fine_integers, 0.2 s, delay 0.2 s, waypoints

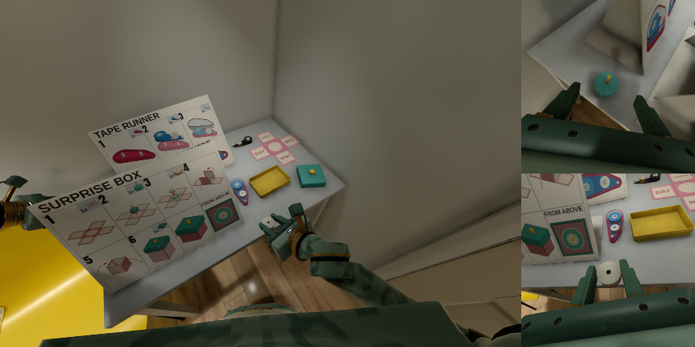R 352 -47 109, 67 47 -57, 58 -82 1, 35. L 459 543 97, 55 -42 -72, -61 -80 0, 84. Base. Camera 133 -5 597, 64 -5 -77, -8 -100 0
35216,-4672,10904,-24472,-7802,-12757,3549,45894,54275,9741,25697,-8704,10398,8400,0,0,0

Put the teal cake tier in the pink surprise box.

35198,-4692,10899,-24422,-7823,-12772,3335,45881,54296,9809,25676,-8629,10482,8400,-5,-3,1
